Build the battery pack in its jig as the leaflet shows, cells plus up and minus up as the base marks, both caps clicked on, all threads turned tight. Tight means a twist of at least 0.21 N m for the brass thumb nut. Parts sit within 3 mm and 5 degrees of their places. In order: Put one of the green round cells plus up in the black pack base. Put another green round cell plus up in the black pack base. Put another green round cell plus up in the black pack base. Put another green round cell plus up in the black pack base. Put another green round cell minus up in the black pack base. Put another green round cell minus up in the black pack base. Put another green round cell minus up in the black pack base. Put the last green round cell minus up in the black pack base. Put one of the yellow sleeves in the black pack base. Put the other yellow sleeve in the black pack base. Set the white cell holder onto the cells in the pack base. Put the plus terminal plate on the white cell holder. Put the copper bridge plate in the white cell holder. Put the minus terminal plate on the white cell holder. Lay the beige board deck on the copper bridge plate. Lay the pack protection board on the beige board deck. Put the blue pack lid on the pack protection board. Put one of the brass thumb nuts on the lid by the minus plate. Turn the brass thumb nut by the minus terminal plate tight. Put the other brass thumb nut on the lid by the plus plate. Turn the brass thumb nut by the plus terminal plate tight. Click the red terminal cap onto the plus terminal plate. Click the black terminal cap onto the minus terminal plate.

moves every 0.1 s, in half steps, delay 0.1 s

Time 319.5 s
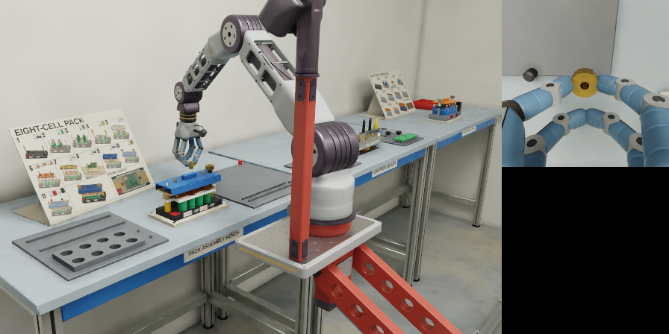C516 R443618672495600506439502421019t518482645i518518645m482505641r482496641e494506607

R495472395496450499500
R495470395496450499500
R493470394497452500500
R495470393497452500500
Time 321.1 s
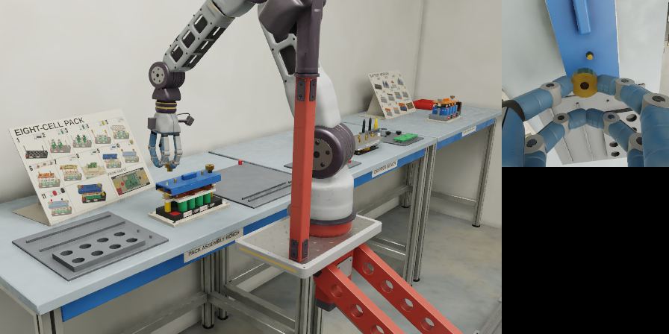C516 R437596587493600494565500424019t518482645i518518645m482505641r482496641e507474559

R500528483
R499524496
hold
R500502500
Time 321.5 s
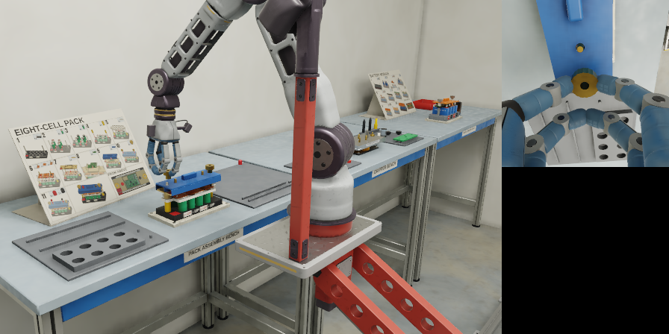C516 R437600583493600493569500428019t518482645i518518645m482505641r482496641e505475558

hold
hold
R499504501
R497508500
R496510499503500500500
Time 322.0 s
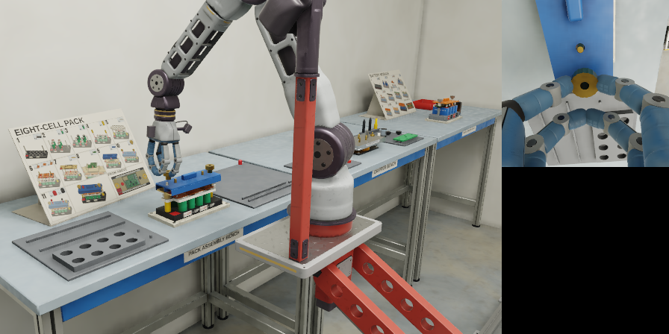C516 R437601583493600493569500427019t518482645i518518645m482505641r482496641e505475559

R496510499
R496510499
R499512499
R500512500
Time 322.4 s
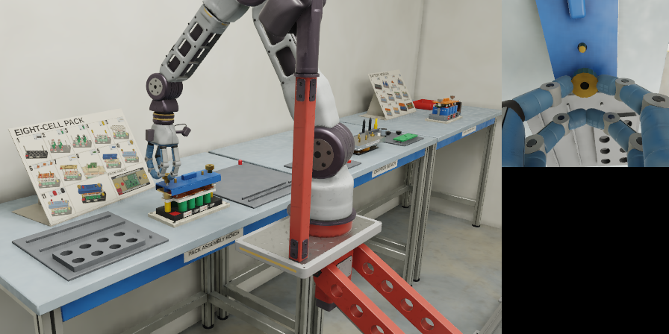C516 R436603583493600494569501427019t518482645i518518645m482505641r482496641e503476559

R500512500
R500498500
R500498500
hold
